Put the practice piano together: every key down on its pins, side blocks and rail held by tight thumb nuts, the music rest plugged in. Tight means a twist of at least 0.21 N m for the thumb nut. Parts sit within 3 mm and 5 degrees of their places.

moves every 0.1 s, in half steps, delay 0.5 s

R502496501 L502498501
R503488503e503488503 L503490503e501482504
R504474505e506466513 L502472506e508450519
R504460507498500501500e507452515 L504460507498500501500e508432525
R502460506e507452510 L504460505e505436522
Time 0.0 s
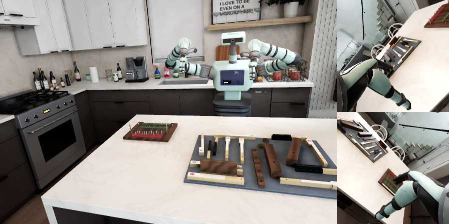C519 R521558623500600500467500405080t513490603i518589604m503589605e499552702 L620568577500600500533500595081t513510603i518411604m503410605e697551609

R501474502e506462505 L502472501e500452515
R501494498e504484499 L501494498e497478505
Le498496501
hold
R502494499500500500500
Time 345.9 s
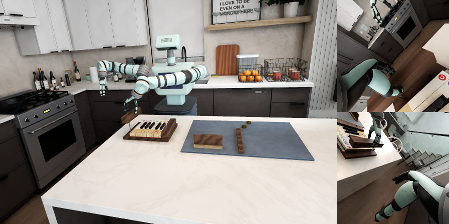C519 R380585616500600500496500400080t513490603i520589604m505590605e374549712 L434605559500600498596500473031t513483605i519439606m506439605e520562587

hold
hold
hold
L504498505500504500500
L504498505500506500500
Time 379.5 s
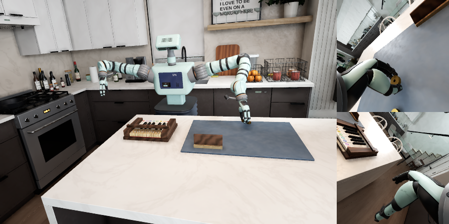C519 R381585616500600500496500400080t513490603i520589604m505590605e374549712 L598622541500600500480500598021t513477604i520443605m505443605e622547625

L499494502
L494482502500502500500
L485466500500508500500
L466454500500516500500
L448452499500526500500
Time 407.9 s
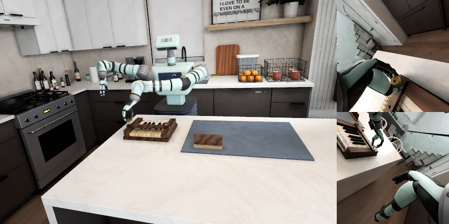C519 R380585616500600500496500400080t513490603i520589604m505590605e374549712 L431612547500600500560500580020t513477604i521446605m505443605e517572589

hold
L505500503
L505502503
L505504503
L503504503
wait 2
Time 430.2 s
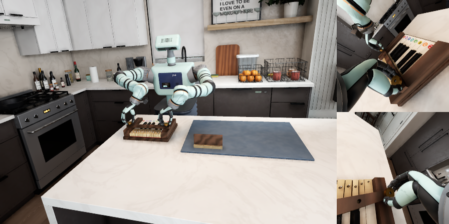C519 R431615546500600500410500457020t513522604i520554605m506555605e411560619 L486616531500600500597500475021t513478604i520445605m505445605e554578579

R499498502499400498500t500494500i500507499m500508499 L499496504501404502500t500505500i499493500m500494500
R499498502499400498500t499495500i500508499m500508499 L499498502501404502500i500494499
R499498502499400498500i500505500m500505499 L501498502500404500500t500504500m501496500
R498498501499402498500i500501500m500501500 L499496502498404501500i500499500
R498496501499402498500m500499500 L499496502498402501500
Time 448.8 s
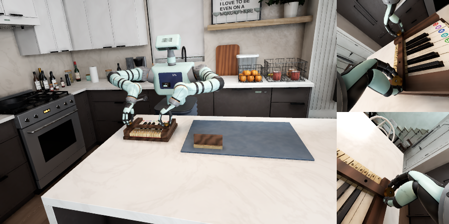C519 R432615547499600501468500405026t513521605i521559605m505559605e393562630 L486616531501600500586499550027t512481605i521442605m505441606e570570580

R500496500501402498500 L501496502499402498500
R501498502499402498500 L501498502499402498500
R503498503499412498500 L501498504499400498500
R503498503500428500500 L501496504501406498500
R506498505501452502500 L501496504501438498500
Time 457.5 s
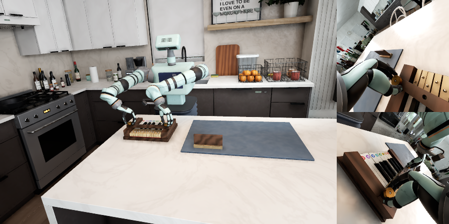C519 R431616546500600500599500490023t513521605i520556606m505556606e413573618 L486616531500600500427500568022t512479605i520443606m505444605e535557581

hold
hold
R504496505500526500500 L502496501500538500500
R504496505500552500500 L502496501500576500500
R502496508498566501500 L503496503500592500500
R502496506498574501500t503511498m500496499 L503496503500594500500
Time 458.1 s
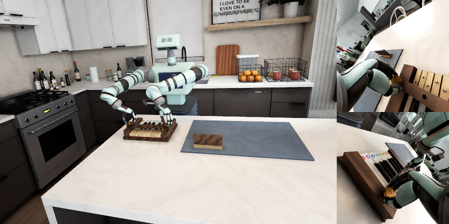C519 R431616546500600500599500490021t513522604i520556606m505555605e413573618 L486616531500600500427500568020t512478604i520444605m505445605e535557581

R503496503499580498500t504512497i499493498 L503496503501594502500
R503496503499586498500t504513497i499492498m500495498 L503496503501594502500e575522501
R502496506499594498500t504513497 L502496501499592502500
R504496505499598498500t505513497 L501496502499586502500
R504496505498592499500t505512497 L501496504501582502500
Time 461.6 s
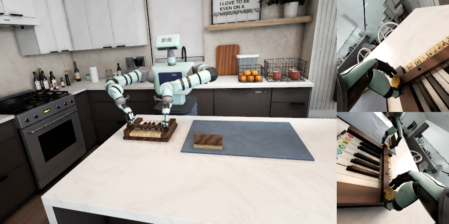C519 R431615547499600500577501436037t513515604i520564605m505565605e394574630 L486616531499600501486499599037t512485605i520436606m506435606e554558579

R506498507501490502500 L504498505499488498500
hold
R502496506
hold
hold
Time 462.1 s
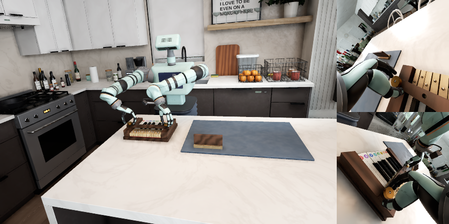C519 R431616546501600500599499489037t513515604i520564605m505565605e412573619 L486616531499600500428500569037t512485605i520436606m506435606e535556581

hold
Rt500504500i500495500m500496500 Lt501494500i500506500m500506500
hold
Rt500504500i500495500m500496500 Lt500494500i500506500m500506500
Rt500504500i500495500m500496500 Lt500495500i500507500m500506500
Ri500495500m500496500 Lt500500499i500507500m500506500
Rt500503500i500495500m500496500 Li500507500m500506500
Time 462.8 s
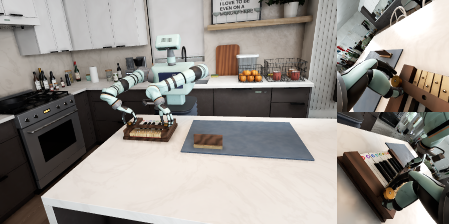C519 R431616546500600500599500490036t513515604i520564605m505564605e413573618 L486616531500600500427500568035t512484605i520437606m506436606e535556582

Rt500504500i500494500m500496500 Lt500497499i500503499m500502499
Rt500499500i500500499m500496500 L501496504t501491498i499504498m500502498
Rm500496500 Lt501485498i499505498m500504498
Ri500501499m500496500 Lt501485497i499506498m500505498
Rt500503500i500497500m500500499 Li499507498
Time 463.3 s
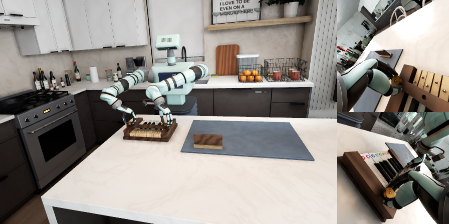C519 R431616546500600500599500490024t513520604i520556606m505557605e413573618 L486616531500600500427500568023t513481604i520445606m506445606e535556582

Rt501508499i500495500m500498499 Lm499506498
Rt501507499
Rt500507498m500497499
Rt500508499i499495499
R502496506498514501500t500508498 L502496501500520500500
R502496506498538501500m500496499 L502496501500556500500
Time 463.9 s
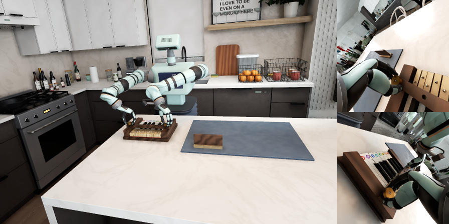C519 R432616546500600500599500490022t513520605i520555605m505554605e413573618 L486616531500600500427500568021t513478605i521445606m506445605e535556582

R502496508500558500500t501508498 L503496503500584500500
R502498506500570500500t503509498i499494498e430502544 L503496503500594500500
R504498505500578500500t504511498m500495498 L503496503501596502500e583518492
R502496506499584498500t504511497i499493498 L503496503501596502500
R502496506498590499500i499494498 L501496504499592502500
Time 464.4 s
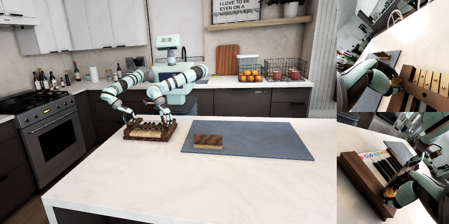C519 R431616546500600500597500477020t511522604i520555606m505554605e406575622 L486616531500600500441500581021t513478605i520445606m505445605e540556580

R504496505498596499500t505511497m499495498 L501496504499588502500
R504496505499596498500m499494498 L501496504500584500500
R504496505499588498500 L501496504500580500500
R504496505498584501500 L501496504501582502500
R506496505500584500500 L501496504501586502500
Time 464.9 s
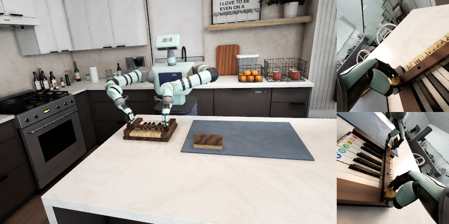C519 R431616546499600500555501417020t511522604i520554605m506555605e390570633 L486616531500600500525500597020t513478604i521445606m505446605e563561579

R506496505500588500500 L501496504501586502500
R506496505501594502500 L501496504501588502500
R506496505501596502500i498492498 L501496504499588502500
R505496503501598502500 L501496504498584501500
R505494503499576502500 L501496504498562501500t500488497i498509498
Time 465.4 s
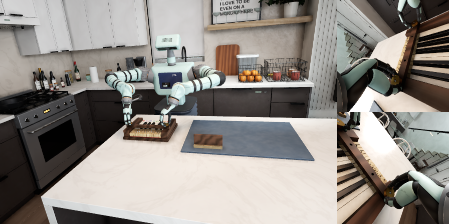C519 R431616546500600500475500403019t512523604i520555605m505554605e393561630 L486616531501600501586499551020t513478604i521445606m505445605e570568580

R505494503499538502500 L502496506500530500500
hold
Lt500492498i499507498m501503498
Lt501491498m501504498
Rt501505499i500496499m500498499 L501494504t501495499i500504499m500502499
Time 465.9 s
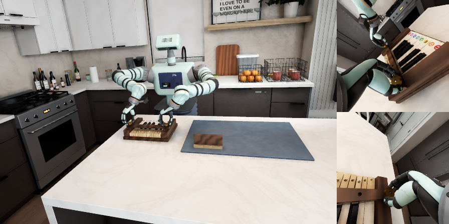C519 R431616547500600500411500454020t513522604i519555605m505554605e411557620 L486616531499600500598501478020t513478604i520445606m505445605e556575579

R503494503500498500500t500499500i500499500m500499500 L501494504500496500500t500499500i499500500m499501500
R503494503500474500500i500501500m500501500 L502494506500474500500t500501500i500499500m499499500
R503494503500434500500t500498500i500502500m500502500e447508526 L501494504499438498500t500501500i500498500m500498500
R503494503500408500500t500498500i500502500m500502500 L501494504498412499500t501501500i500498500m500498500
R501496504499400498500t500497500i500502500m500502500 L501496504498402501500t501502500i500497500m500498500
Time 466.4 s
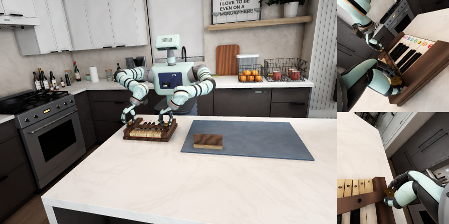C519 R431616547500600500409500458020t512522604i520556605m505554605e412557619 L486616531500600501597500475021t512478605i520445606m505445605e555575579

R499498502499400498500t500494500i500507499m500507499 L501498504499402502500t501507500i499491500m500492500e532450503
R499498502499400498500i500506499m501508499 L501498504499404502500t500505500i500492499
R499498502499402498500i500504500m501506500 L501496504501404502500t500504500i500495499m501495500
R498498501499404498500m501502500 L499494502501406502500i500500499
R498498501499402498500m500499500 L499496502500406500500i500501500
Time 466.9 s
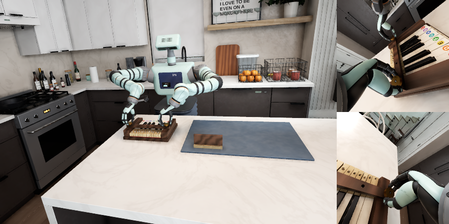C519 R432616547499600500450500413026t512520604i520559606m504558606e398560627 L486616532501600500594499534026t512480605i520442606m505442606e568570580

R498498501499402498500m500499500 L499496502499404498500
R501498502501400498500 L501496502499402498500
R501498502501400498500 L501496502498402499500
R503498503499406498500 L501496502499400498500
R505498503500418500500 L501496502499400498500
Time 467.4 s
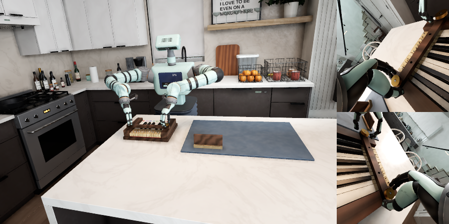C519 R431615547499600500540500408037t512515604i520564606m505565605e389568634 L486616532499600501532499595038t512486605i520435605m506435606e564559579

R505498503501438502500 L501496504499420498500
R506498505501464502500 L504496505499456498500
R506498507501484502500 L504498505501482498500
hold
R504496507
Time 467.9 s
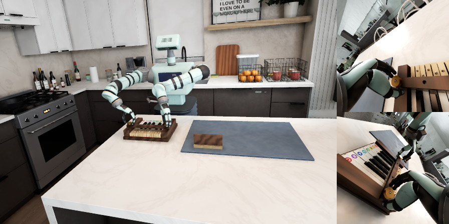C519 R431616546501600500596499473037t512514604i520564606m505564605e404575623 L486616531499600500443500582038t512486605i520436605m506435606e541554580

hold
hold
Rt501504500i500494499m500495500 Lt500494500i500505500m500506500
hold
Rt500504500i500495500 Li500505500m500506500
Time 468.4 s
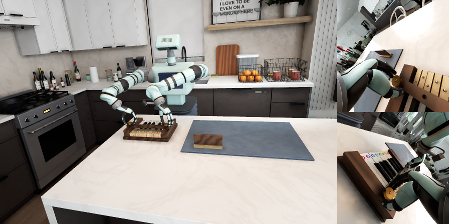C519 R432616546500600500599500490037t512514604i520564606m505564605e413573619 L486616532500600500427500568038t512486605i520436605m506435606e534555582

Rt500503500i500496500m500495500 Lt500495500i500505500m500506500
Rt500503500i500497500m500495500 Lt500495500i500505500m500506500
Rt500503500i500496500 Lt500495500i500505500m500506500
Rt500503500i500496500m500495500 Lt500498499i500501500m500502499
Rt500499500i500496500m500495500 Lt501493498i500503499m500504498
Rt500500501i500499500m500499500 Lt501488496i499505498m499506497
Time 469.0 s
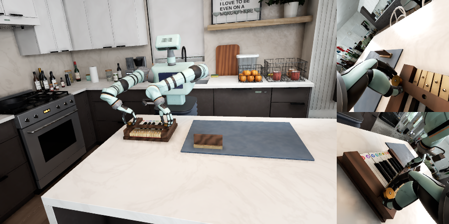C519 R432616546500600500599500490028t513518604i520559605m505560605e412573619 L486616532500600500427500568027t512480605i520441605m506441606e534555582

Rt500505499i500498499m500499499 Lt501487496i499506498
Rt501511498i499497499m500498498 Lt501487496m499507497
Rt501513497i499495499m500496498 Lt501487497i499506499
Rm500495498
Rt501512497i499493498m500494498
hold
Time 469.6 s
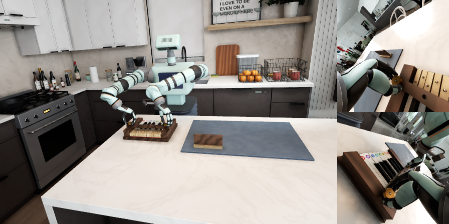C519 R432616546500600500599500490023t513519605i520555605m505554605e412573619 L486616531500600500427500568021t513478604i520444605m505444606e534555582

hold
R502496506500526500500 L503498503500536500500
R502496506500554500500 L502498501500576500500
R502496506498566501500 L503496503501592502500e587508485
R502496506500572500500 L503496503501594502500
R502496506499580498500 L503498503501596502500
R502496506498588499500t504512497 L503496503499594502500t499488497
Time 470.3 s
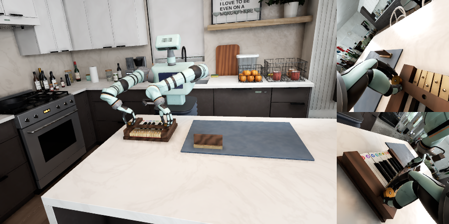C519 R432616546500600500598500482020t512521604i520554605m506553605e409574621 L486616531500600500435500576020t513478604i520444605m505445605e537554581

R502496506500594500500 L503496503498590501500
R502496506500596500500 L501496504500586500500
R504496505498592499500 L501496504501582502500
R504496505498586499500 L503496503501580502500
R504496505500584500500t505511498m499493498 L503496503501582502500
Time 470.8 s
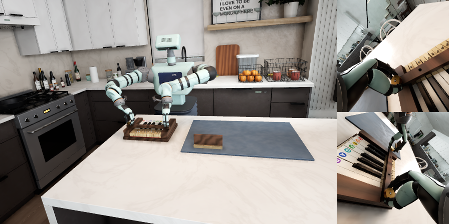C519 R431616546499600500562500421020t510522604i520554605m506554605e391572633 L486616531500600500517500599020t514477604i520444606m505445605e561559579

R504496505501584502500 L502496501501586502500
R504496505501590502500 L501496502501586502500
R503496503501596502500 L501496504501588502500t498488497m501507498
R505496503501598502500e583478450 L501496504500586500500
R505496503499592502500 L501496504498578501500
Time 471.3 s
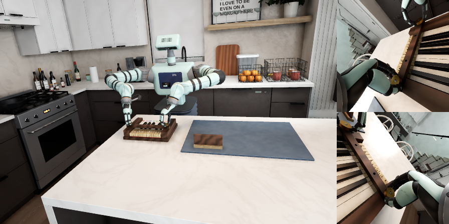C519 R431616546500600500482500402020t511523604i520555605m505555605e393563631 L486616531501600500582499558020t513477604i520444606m505444605e570566580

R505494503499558502500 L501496504499548502500
L501496504500516500500
hold
hold
R503494503t502508498i499493498m500495498 L501496504t500491498i499504499m500505499
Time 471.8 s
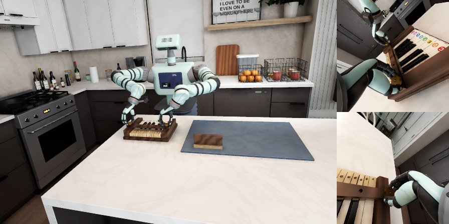C519 R431616547500600500413500450019t513523604i520556605m505554605e410557620 L486616531500600501598500482020t512477605i520444606m506444606e558574579

R501494502500490500500t501503499i500498499m500498499 L501494504500490500500t500497499i500501499m500502499
R501494502500456500500t500499500i500501500m500501500 L501494502500456500500t500501500i500499500m500499500
R503494503500420500500t500499500i500502500m500502500 L501496502499420498500t500501500i500499500m500499500e566480503
R503494503500402500500t500498500i500502500m500502500 L501496504498404501500t500501500i500498500m500498500
R501496504499398498500t500497500i500502500m500502500 L501496504499402502500t500502500i500498500m500498500
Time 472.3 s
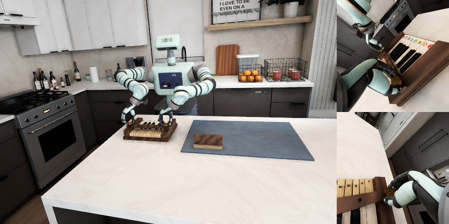C519 R431616547500600500410500457020t513523604i520556605m505554605e412557619 L486616531500600501597500475021t511477605i520445606m506444606e555574579

R499498502499400498500t500494500i500505500m500506500 L501496504501404502500t501505500i500495500m500494500
R499498502499402498500t500494500i500506500m501508499 L501496504501404502500t501507500i500494500m500494500
R499498502499402498500i500504500m501506499 L501498504498406501500t501505500m500495499
R497498503499402498500 L499496502498406501500
R496498501500402500500m501500500 L500496500500404500500
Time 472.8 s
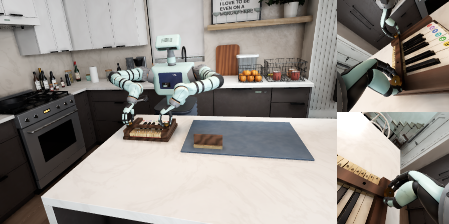C519 R432616547500600500459500409026t513520604i520559605m504558606e396561628 L486616531501600500590499543026t511480605i520442605m506442606e569567580

R498498501502402499500m500499500 L501496502500402500500t501500500
R502498501501400498500 L501496502499402498500
R502498501499402498500 L501498502499402498500e398478507
R502498501499412498500 L501498504499400498500
R503496503500426500500 L502494506499406498500
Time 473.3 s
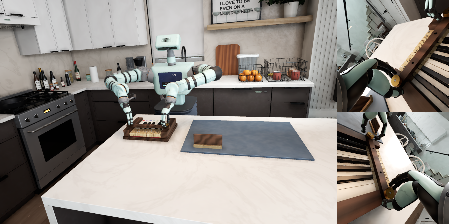C519 R431615547499600500549501413037t513515604i520564605m505565605e390570634 L486616531499600500523500597037t512486605i520436605m506436605e562557579

R506498505501452502500 L502496506501438498500
R508500506501476502500 L503498503501470498500
R506498507501490502500 L503498503500488500500
hold
hold
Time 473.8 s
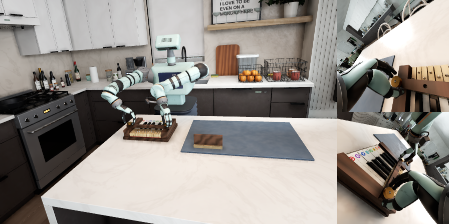C519 R431616546501600500598499479037t513514604i520564605m505564605e407574621 L486616531499600499437500578037t513486605i520436605m506435605e538552581

hold
Rt500503500i500497500m500498500 Lt500496500i500503500m499502500
Rt500505500i500495500m500496500 Lt500494500i500505500m499505500
Ri500495500m500496500 Li500505500
Rt500504500i500495500m500496500 Lt500495500i500505500m500505500
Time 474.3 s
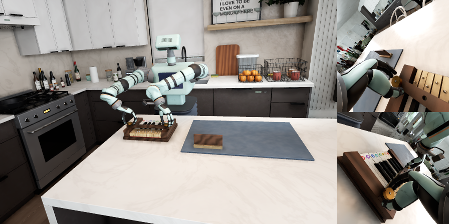C519 R431616546501600500599499490037t513514604i520564605m505564605e413573618 L486616531500600499427500568037t513486605i520436605m506435605e533553583

Rt500504500i500495500m500496500 Lt500495500i500505500m500505500
Rt500504500i500495500m500496500 Lt500495500i500505500
Rt500499500i500495500m500496500 Lt500501500i500506500m500505500
Ri500499500m500496500 Lt500499499i500502499m501500500
Rm500496501 Lt500493498i499503499m500501499
Rm500496500 Lt501487497i499504498m500503498
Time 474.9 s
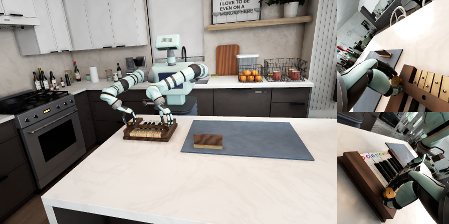C519 R431616546501600500599500490026t513519604i520557605m505559605e413573618 L486616531500600500427500568025t513479605i520443606m505442605e533553583

Lt501485496i499506498m500505498
Rt500505499i499496499m500498499
Rt501508499i499495499m500497499 Lt501487497
Rt501509498m500497498
Ri500495499m500496498 Li499507499
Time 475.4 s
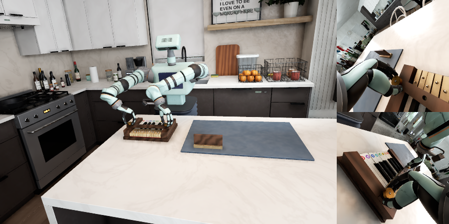C519 R432616546501600500599500490024t513518605i520555606m505554606e413573618 L486616531500600500427500568022t513479604i520444605m505444605e533553583

R502496506498504501500 L503496503500506500500
R502496506498526501500 L503496503500538500500
R502496506500550500500t501508498 L502498501500572500500
R502496506500564500500t501509498i499494498m500495498 L503498503500590500500
R502498506500572500500t502511498 L503496503500596500500
R502496506500582500500t503511498i498493498m500494498 L503496503501596502500
R502496506499588498500 L503498503501594502500
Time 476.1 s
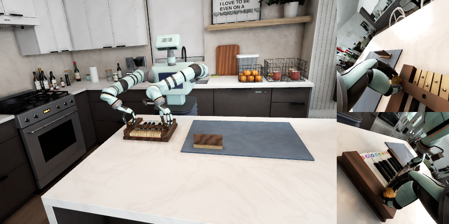C519 R431616546500600500598500482020t512521604i521554606m505554605e408574621 L486616531500600500436500576021t513478605i521445606m506444605e537552582

R502496506498594499500t504511498 L503496503500590500500
R502496506500598500500 L503496503499586502500
R504496505499592498500 L502496501499582502500
R504496505498584499500 L504496501501578502500
R504496505498582501500 L502496501501580502500
